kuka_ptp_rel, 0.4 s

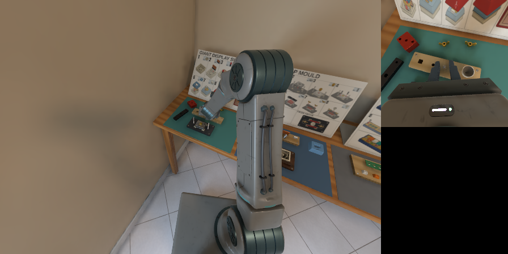R joints -13 32 5 118 51 -19 143, 634 129 37, 69 -1 -72, -2 -100 0, 22. Torso joints 448. Base. Camera 0 160 634, 64 8 -76, 13 -99 0

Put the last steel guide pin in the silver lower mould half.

PTP_REL {A1 -1.16, A2 -1.19, A3 -1.32, A4 -0.04, A5 2.00, A6 1.19, A7 -1.66}
GRIP(0.5)
